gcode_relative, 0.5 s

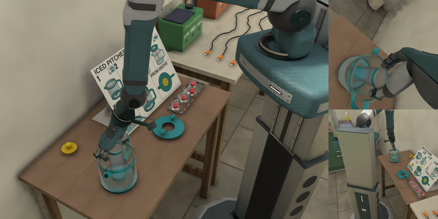R 506 -161 160, -17 -37 -92, 93 25 -27, 64, tips 15 7 124, 21 86 126, 4 86 125. Base. Camera 679 581 974, -32 -68 -65, -90 43 0

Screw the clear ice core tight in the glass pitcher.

G91 G1 X-2.3 Y1.6 Z-1.5 A-21.3 B-5.1 C24.9 S48.0
M100 (thumb) 0.0 8.9 0.0
M100 (index) 0.0 -8.6 0.0
M100 (middle) -0.2 -8.6 0.8
